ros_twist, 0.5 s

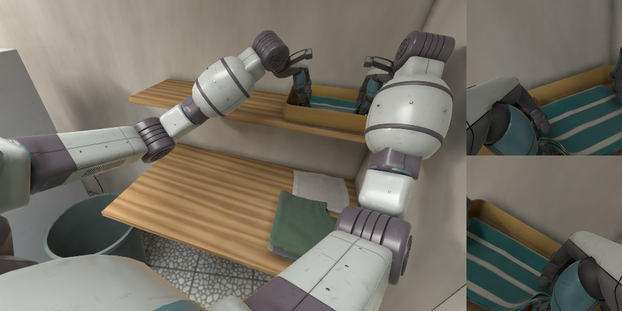R 956 -252 1225, 15 12 -98, 95 24 18, 23, tips 21 36 153, 30 80 154, 6 80 155. L 915 -65 1226, 24 -35 -90, -97 -13 -21, 18, tips 21 -39 153, 30 -77 155, 6 -77 155. Base. Camera 121 -249 1504, 70 43 -57, 53 -85 2

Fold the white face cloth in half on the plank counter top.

right_twist: {linear: {x: -0.004, y: -0.001, z: 0.002}, angular: {x: 0.00, y: 0.00, z: 0.00}}
right_gripper: {position: 0.037}
right_thumb: {thumb_x: 0.000, thumb_y: -0.009, thumb_z: 0.000}
right_index: {index_x: 0.000, index_y: 0.009, index_z: 0.000}
right_middle: {middle_x: 0.000, middle_y: 0.008, middle_z: 0.000}
left_twist: {linear: {x: -0.003, y: -0.001, z: 0.002}, angular: {x: -0.01, y: 0.01, z: 0.00}}
left_gripper: {position: 0.038}
left_thumb: {thumb_x: 0.000, thumb_y: 0.015, thumb_z: 0.000}
left_index: {index_x: 0.000, index_y: -0.015, index_z: 0.000}
left_middle: {middle_x: 0.000, middle_y: -0.013, middle_z: 0.000}
cmd_vel: {linear: {x: 0.000, y: 0.000}, angular: {z: 0.000}}
